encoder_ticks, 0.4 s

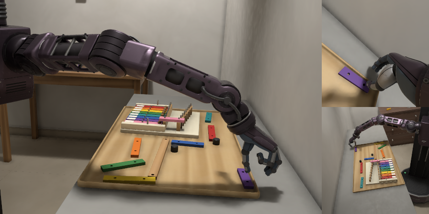R joints 42 104 -81 51 122 -32 2, 213 -772 49, 0 0 -100, 51 -86 0, 33, tips 13 16 105, 20 62 105, 6 62 105, -9 34 56, -18 33 50. Torso joints 541. Base. Camera -532 -981 401, 80 53 -27, 56 -83 4
2529,3230,1127,2632,3439,1684,2070,33,13,16,105,20,62,105,6,62,105,-9,34,56,-18,33,50,541,0,0,2048

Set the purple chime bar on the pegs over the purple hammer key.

2557,3209,1089,2606,3476,1693,2016,33,13,16,105,20,63,106,6,62,105,-9,33,56,-17,32,49,541,0,0,2048
